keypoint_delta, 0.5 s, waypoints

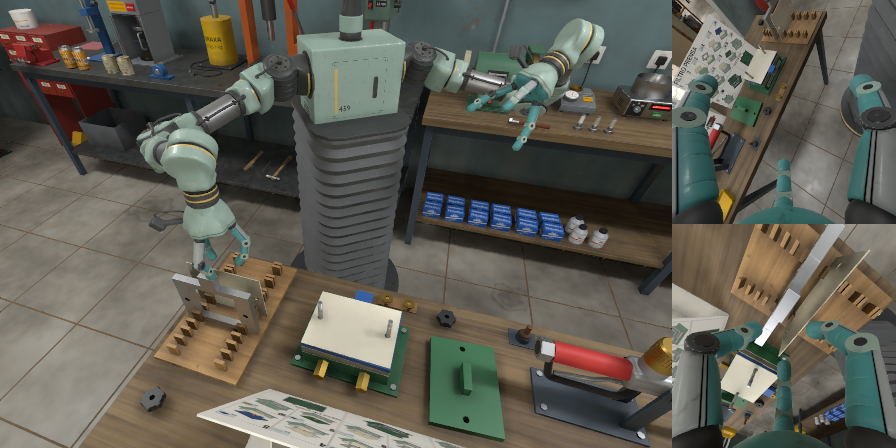R -241 533 489, 2 99 -11, 26 10 96, 54, tips 0 -35 146, 30 18 146, -31 18 146. L 378 344 762, -70 61 -38, -48 0 88, 142, tips 0 82 147, 71 -41 147, -71 -41 147. Base. Camera 747, 0 66 75, 100 0 0

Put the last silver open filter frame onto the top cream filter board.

R473511481493509533497493523t500499500i500500500m500500500 L500500500500500500500500500 B500500500
